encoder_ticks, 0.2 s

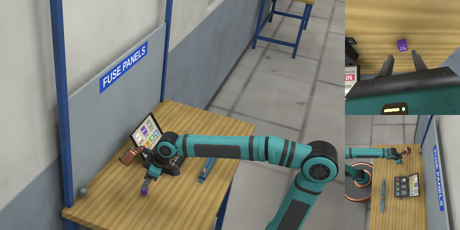R joints 19 -13 117 3 55 -9, 575 -162 930, 35 -7 -93, 18 98 -1, 48. Camera 617 1121 2108, -8 -83 -55, -100 4 9
2260,1905,3375,2084,2673,1941,48

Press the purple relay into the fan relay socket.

2251,1906,3381,2076,2667,1964,48
